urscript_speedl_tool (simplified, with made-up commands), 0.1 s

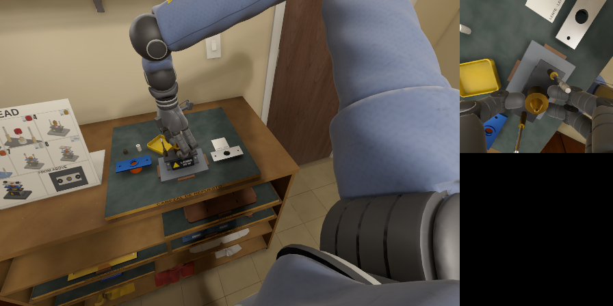R -177 483 507, 1 100 0, 72 0 -70, 32, tips 0 -28 158, 15 26 160, -15 26 160. Base. Camera 588, 0 70 71, 100 0 0

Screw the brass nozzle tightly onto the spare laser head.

speedl(in_tool([0.000, 0.000, 0.000, 0.00, -0.01, -0.75]), a=5)
rq_move(203)
set_thumb([0.000, 0.000, 0.000])
set_index([0.000, 0.000, 0.000])
set_middle([0.000, 0.000, 0.000])
set_base([0.000, 0.000, 0.00])
